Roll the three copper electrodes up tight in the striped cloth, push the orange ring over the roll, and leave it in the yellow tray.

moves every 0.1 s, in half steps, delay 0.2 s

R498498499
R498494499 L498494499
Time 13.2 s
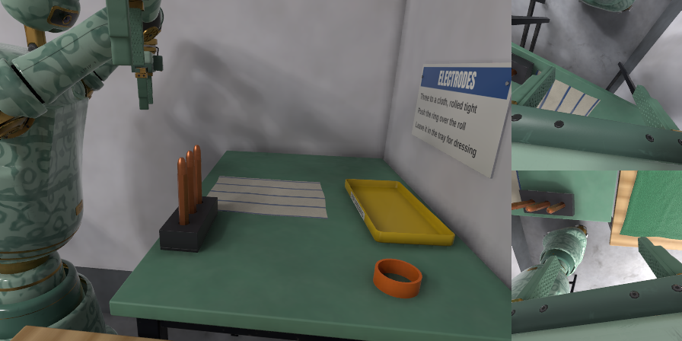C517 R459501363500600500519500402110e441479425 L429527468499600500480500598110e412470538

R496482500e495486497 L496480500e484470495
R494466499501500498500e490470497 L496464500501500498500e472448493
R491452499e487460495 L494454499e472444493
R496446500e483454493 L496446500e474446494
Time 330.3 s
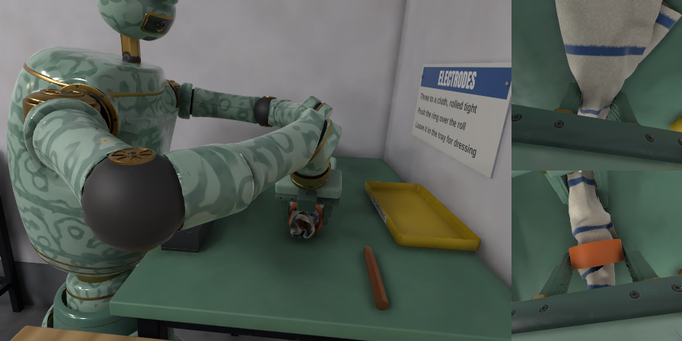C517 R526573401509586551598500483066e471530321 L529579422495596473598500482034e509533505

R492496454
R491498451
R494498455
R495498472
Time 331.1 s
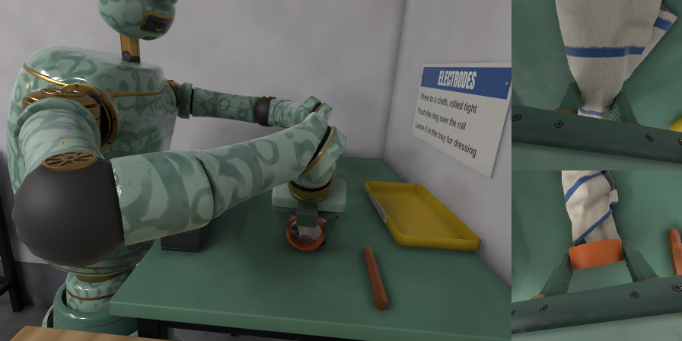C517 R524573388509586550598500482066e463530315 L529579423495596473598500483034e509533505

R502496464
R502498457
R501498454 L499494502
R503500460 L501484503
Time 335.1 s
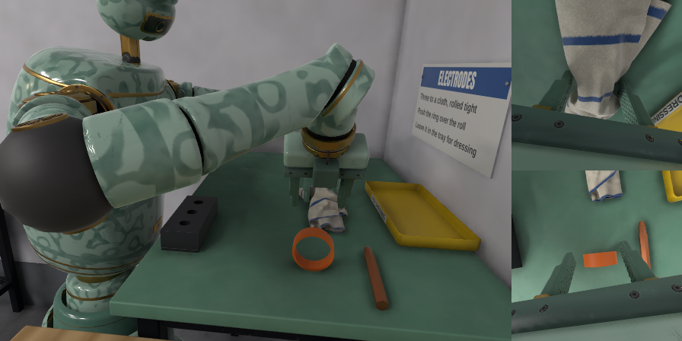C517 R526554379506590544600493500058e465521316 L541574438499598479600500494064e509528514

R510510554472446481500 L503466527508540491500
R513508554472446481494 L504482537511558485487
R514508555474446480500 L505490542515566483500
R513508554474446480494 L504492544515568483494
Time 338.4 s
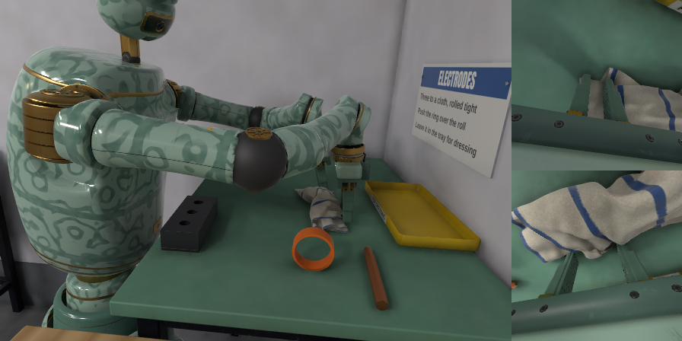C517 R553579422509600499518500598056e500533369 L547580465526597499500499400018e503544528

hold
L499504502502500501503
hold
L500504500500500500497
hold
L499504502
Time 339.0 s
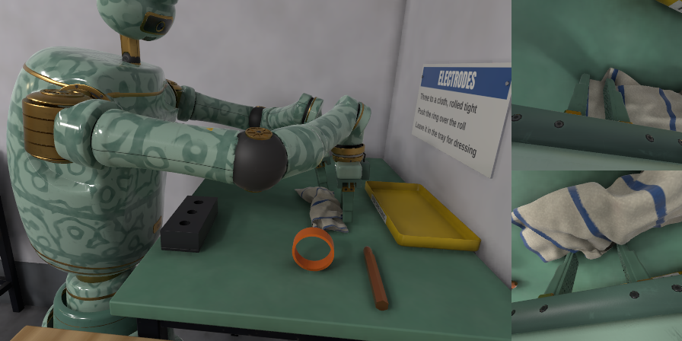C517 R553579422509600499518500598056e500533369 L547580465526597500500500400019e503544528

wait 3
R500500500 L499504502502500501503
hold
hold
L498504499502500501497
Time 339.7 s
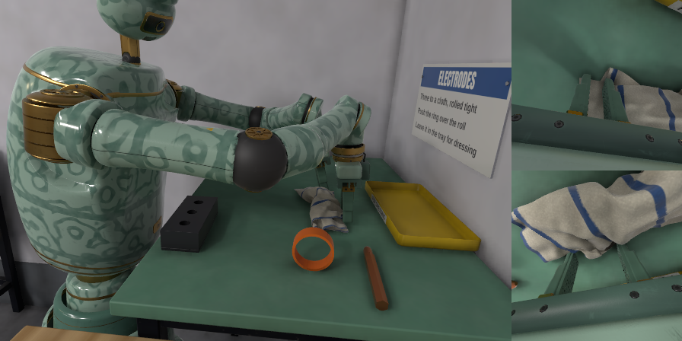C517 R553579422509600499518500598056e500533369 L547580465526597500500500400021e503544528

hold
hold
L499504502
hold
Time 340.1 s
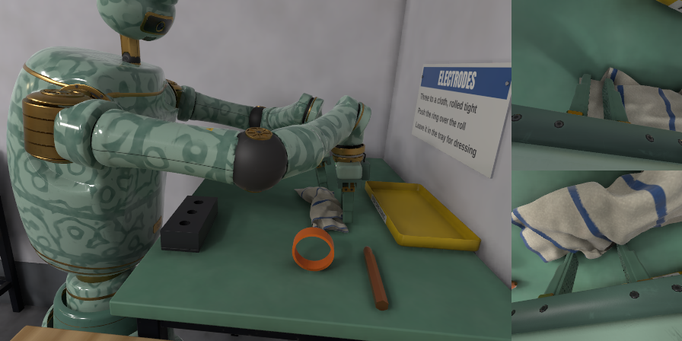C517 R553579422509600499518500598056e500533369 L547580465526597500500500400018e503544528

hold
R500500500500500500490 L499504502500500500497
hold
R500498500500500500497
hold
R500498500500500500490 L499504502502500501497
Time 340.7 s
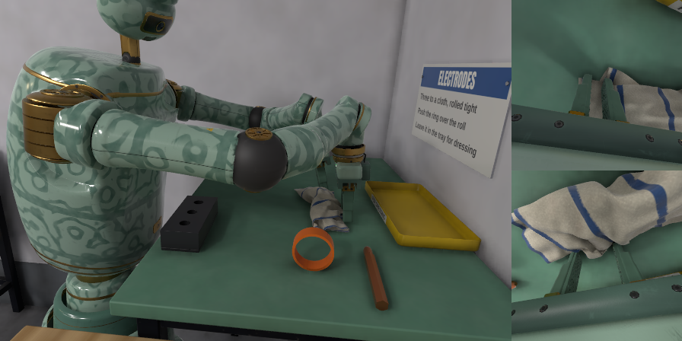C517 R553580422509600499518500598043e500533369 L547580464526597499500499400015e503544528

hold
R499500502 L499504502500502500497
hold
R497500501500500500490 L499504502502500501497
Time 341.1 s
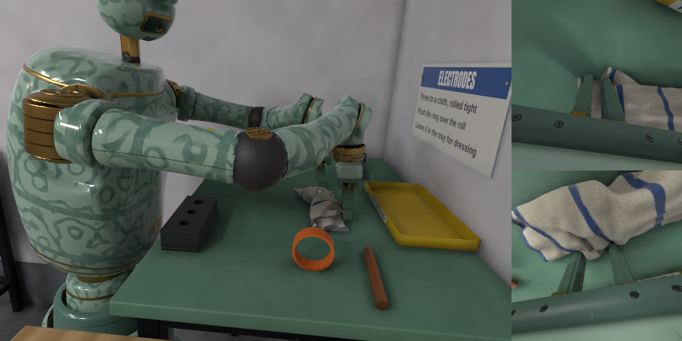C517 R553579422509600499518500598034e500533369 L547580464526597499500499400010e503544528

hold
R500500500500500500497 L499502502503500499504
hold
R500498500500500500490 L499504502500500500497
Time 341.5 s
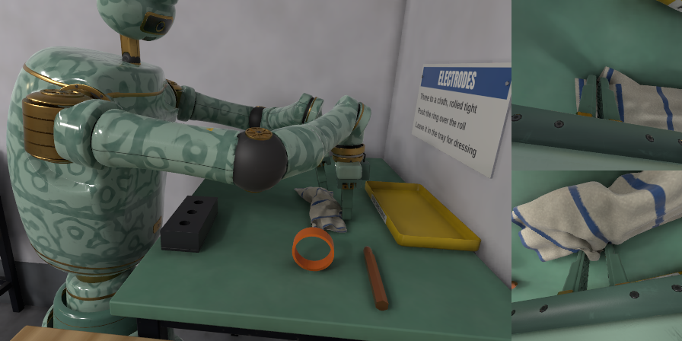C517 R553579422509600499518500598020e500533369 L547580464526597500500500400004e503544528

hold
L499502502
L501502503502500501507
hold
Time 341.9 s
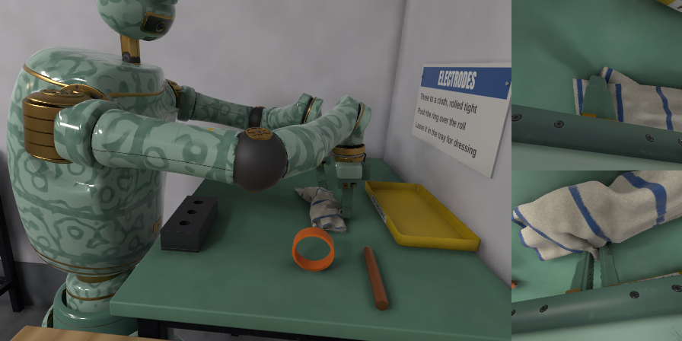C517 R553579422509600499518500598011e500533369 L547580464526597499500500400000e503544528

hold
R498500499500500500495 L500502500500500500495
R498500499500500500495
hold
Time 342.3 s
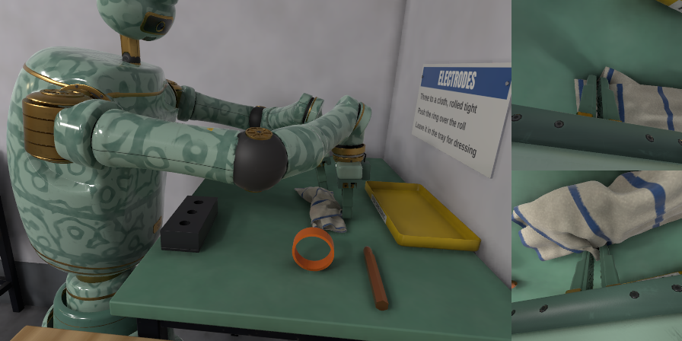C517 R553579422509600499518500598011e500533369 L547580465526597500500500400004e503544528

L497502501
hold
hold
hold
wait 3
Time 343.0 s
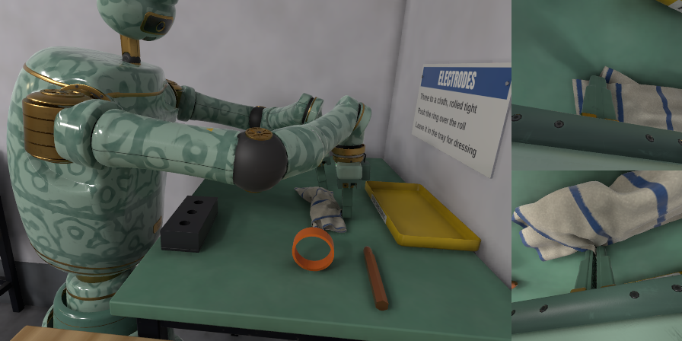C517 R553579422509600499518500598003e500533369 L547580465526597500500500400000e503544528

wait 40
R499498502
R499496502 L499500502
R496486500 L497490501
R488472500 L493476500
R484462500 L488466500
R484458500 L487464499
R488468500 L489472498
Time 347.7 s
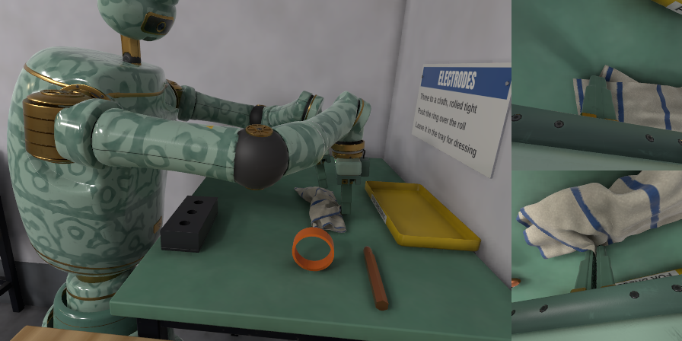C517 R551575422509600499518500598003e500530368 L546576465526597500500500400000e504540529

L496488500
R497496501
hold
L497498501
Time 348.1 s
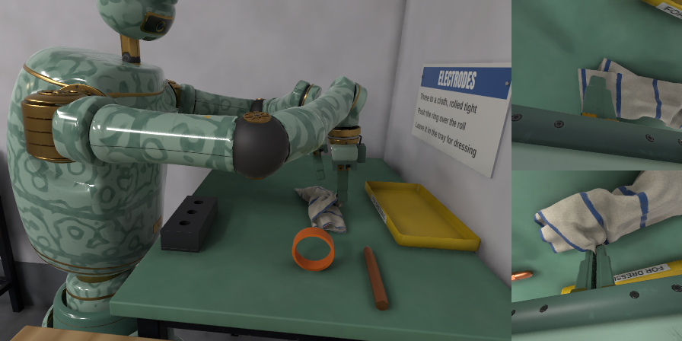C517 R549570422509600499518500598003e500527367 L545572465526597500500500400000e504538529

hold
L500500500500500500514
L504504500498496499500
L506506501496490500527
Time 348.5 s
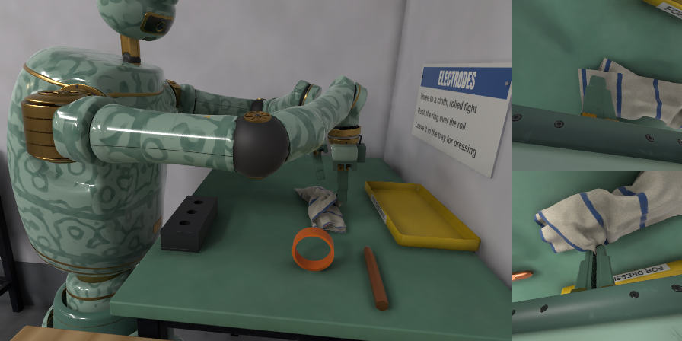C517 R549570422509600499518500598003e500527367 L545572465526597500500500400000e504538529

L506506501493488500500
L507510500494490499500
L505520499e495524497
L503528499498498499500
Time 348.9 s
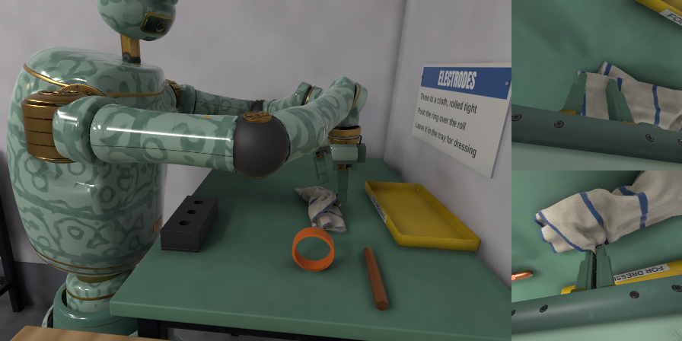C517 R549570422509600499518500598003e500527367 L546574465526597498507496400028e504539529

L500522500
L498512499500500500500
L498506499
L498506499
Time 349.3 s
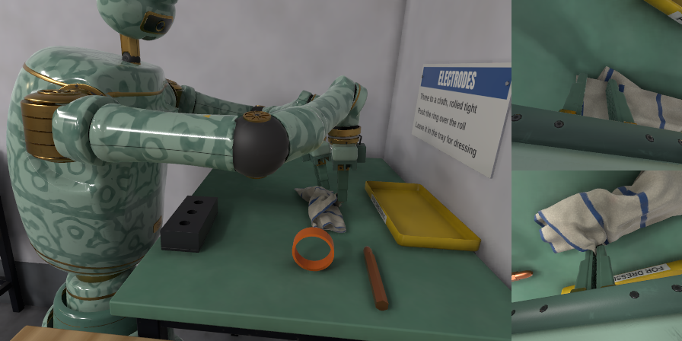C517 R549570422509600499518500598003e500527367 L547578465526597498509495400028e503544529

L499506502
L499506502
hold
R500500500
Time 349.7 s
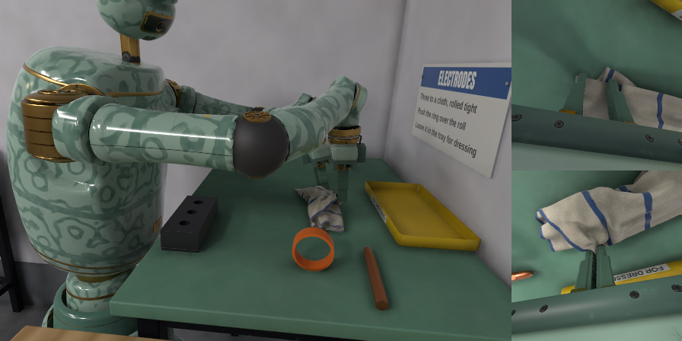C517 R549570422509600499518500598003e500527367 L547580465526596498508495400028e503544529

hold
hold
L498506499500500500494
hold
hold
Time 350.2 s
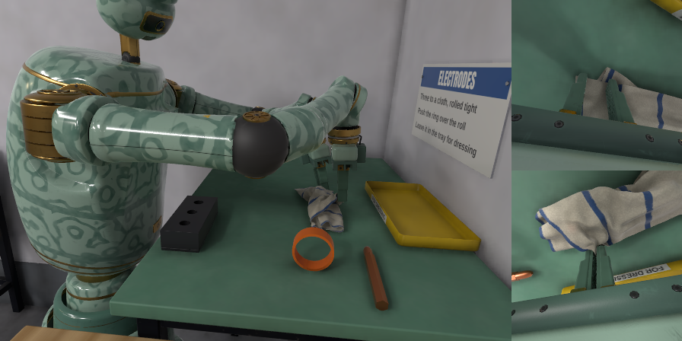C517 R549570422509600499518500598003e500527367 L547580464526596498508495400027e503544529

L499504502
L499504502500500500494
hold
L499504502502500501494
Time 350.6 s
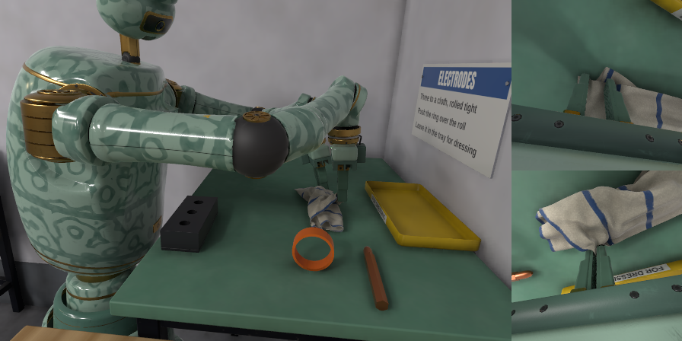C517 R549570422509600499518500598003e500527367 L547580464527596498508495400017e503545529

hold
L500504500500500500496
hold
hold
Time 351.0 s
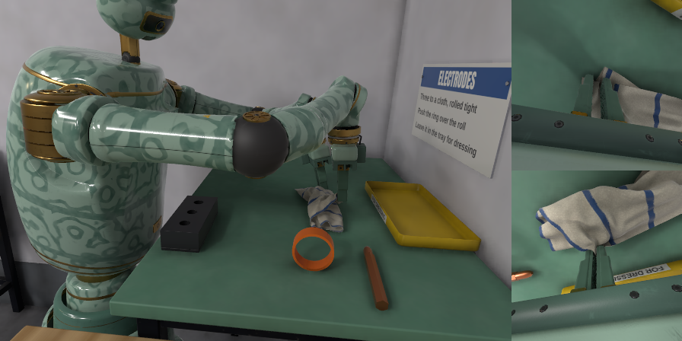C517 R549570422509600499518500598003e500527367 L547580464526596498508495400007e503544529

L499504502
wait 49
L499502502
L499496502
L496486500
L491474499500500500495
L491468499
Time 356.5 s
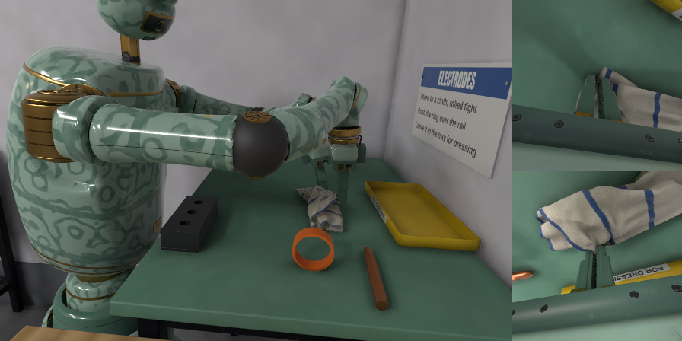C517 R549570422509600499518500598003e500527367 L547579465526596498508495400007e503544529

L491470499
L494482499
hold
hold
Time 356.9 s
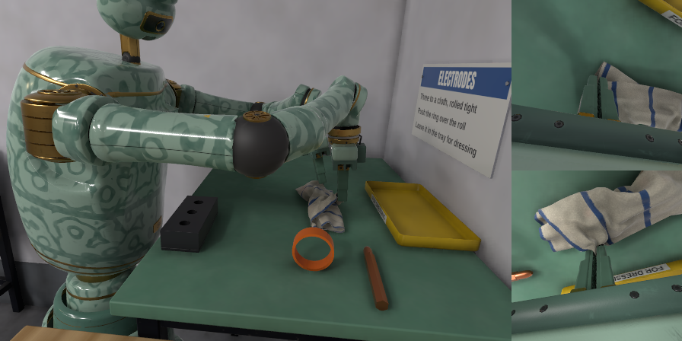C517 R549570422509600499518500598003e500527367 L545573464526596498508495400002e504539530

hold
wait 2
R474482501 L482488499502510504500
R448466502 L466478499505518507500
R438462503 L462474498506522510500
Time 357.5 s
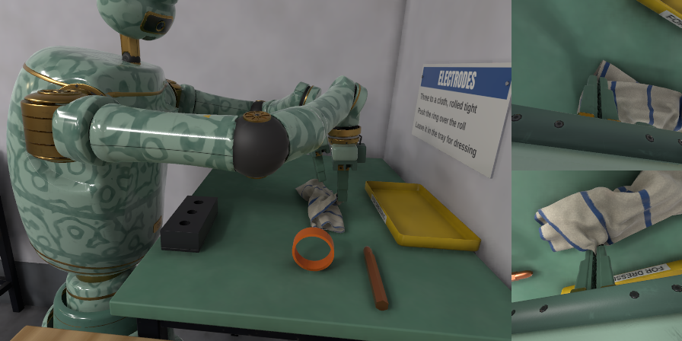C517 R549570422509600499518500598003e500526366 L545573464526597498507496400002e504538530

R434470506499500502500 L459480499506522510500
R423484509500500504500 L453490501505518512500
R411496510500500507500 L445498503504514514500
R403508511501500510500 L440502504501512514500
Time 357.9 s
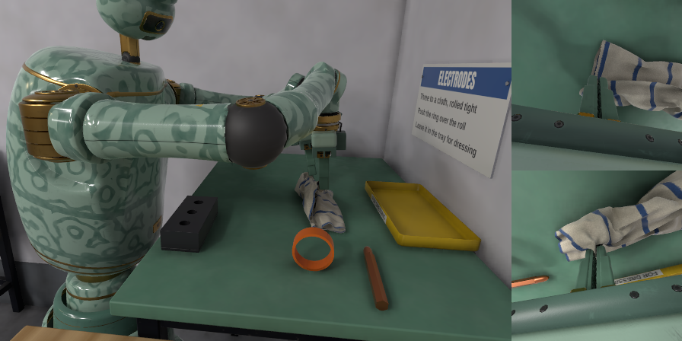C517 R535563423509600499518500598003e498520360 L536568464519598498491500400002e504533531

R406514510501500510500 L441508505501510514500
R425522510500500507500 L453514505502506513500
R443528506 L462518506501502510500e496510507
R452532507500500504500 L467520504502500508500e497516505
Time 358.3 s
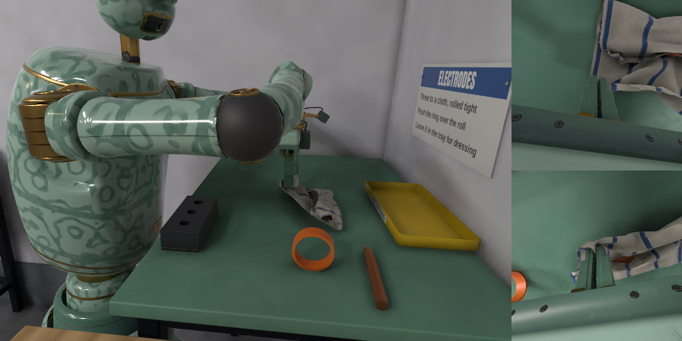C517 R515565426504600500518500598003e497519356 L524569465509600498483500402002e503532534

R454534508501500505500 L467522504502500508500
R455534506501500505500 L467522504502500508500
R458532505 L470520503500500507500
R475518504 L482512503
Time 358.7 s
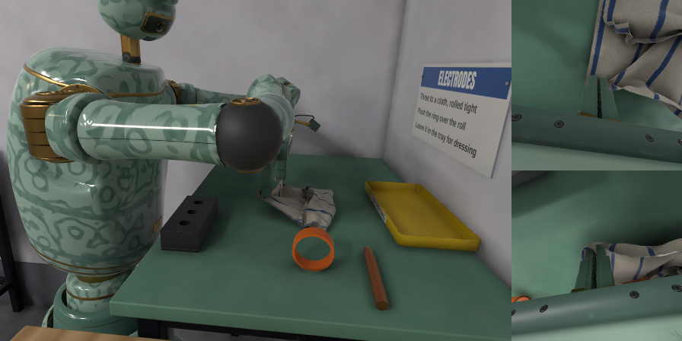C517 R505573427501600500518499598003e497523355 L516574466502600500482500402002e502535536

R490506501
R498500499499500502500
hold
hold
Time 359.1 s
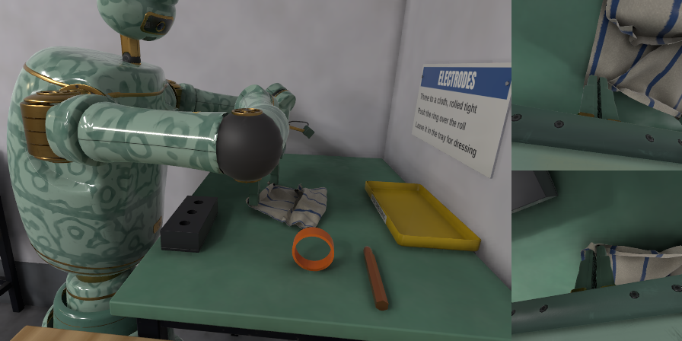C517 R501576428501600500518500598003e497525356 L513577467500600500482500402002e501536536

hold
R493510500 L495508501
R491520499500500500515 L492516502500500500513
R492516498 L493512505
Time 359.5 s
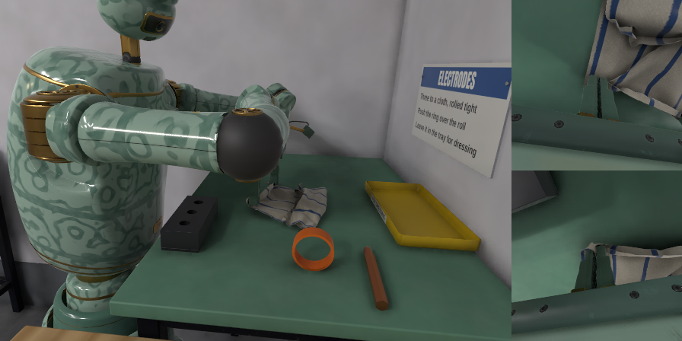C517 R500577428500600500518500598003e497525356 L513577467500600500482500402002e501537537

R493504496500500500518 L494504506500500500521
R491500495 L496500507
R491498495500500500503 L496500507500500500504
R490492497 L490492510
